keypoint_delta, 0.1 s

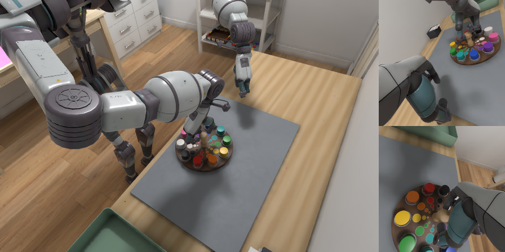R -5 766 593, 27 95 14, -85 31 -42, 22, tips 24 29 133, 25 87 135, 9 55 93. L 173 728 816, 0 100 0, -10 0 99, 28, tips 24 -25 133, 25 -91 135, 9 -55 92. Base. Camera 846, -6 76 65, 100 8 0

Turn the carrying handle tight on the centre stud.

R500500501495502497503499500t500500500i500500500m500500500 L499501500500500504501500495t500500500i500500500m500500500 B500500500
